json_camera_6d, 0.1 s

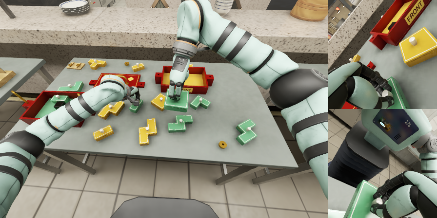R 43 -46 413, 1 61 80, -45 71 -54, 7, tips 14 29 104, 21 49 106, 6 49 105. L -134 -34 625, 1 60 80, -23 78 -58, 7, tips 12 -28 104, 20 -47 105, 5 -48 105. Base. Camera 521, -1 -60 -80
{"right": {"position": [0.043, -0.046, 0.413], "rotation": [0.891, 0.359, -0.279, -0.455, 0.711, -0.537], "gripper": 0.007, "thumb": [0.014, 0.029, 0.104], "index": [0.021, 0.049, 0.106], "middle": [0.006, 0.049, 0.105]}, "left": {"position": [-0.134, -0.034, 0.625], "rotation": [0.973, 0.182, -0.144, -0.232, 0.780, -0.581], "gripper": 0.007, "thumb": [0.012, -0.028, 0.104], "index": [0.020, -0.047, 0.105], "middle": [0.005, -0.048, 0.105]}, "base": [0.000, 0.000, 0.000]}

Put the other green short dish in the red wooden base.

{"right": {"position": [0.063, -0.048, 0.407], "rotation": [0.910, 0.327, -0.254, -0.414, 0.728, -0.546], "gripper": 0.000, "thumb": [0.014, 0.036, 0.103], "index": [0.020, 0.047, 0.105], "middle": [0.005, 0.045, 0.103]}, "left": {"position": [-0.127, -0.038, 0.609], "rotation": [0.955, 0.232, -0.183, -0.295, 0.766, -0.571], "gripper": 0.000, "thumb": [0.013, -0.032, 0.103], "index": [0.020, -0.045, 0.105], "middle": [0.005, -0.046, 0.104]}, "base": [0.000, 0.000, 0.000]}
